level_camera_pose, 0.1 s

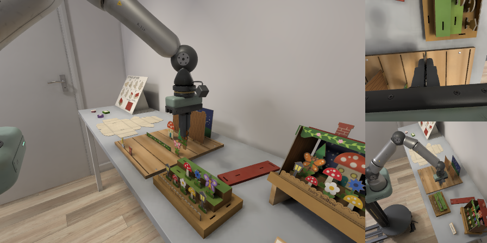R 5 201 510, 0 100 1, -79 0 -61, 2. Base. Camera 315, 0 30 95, 100 1 0
R501550378500600501421500439002 B500500500

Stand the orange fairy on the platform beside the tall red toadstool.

R499549365500600500421500439000
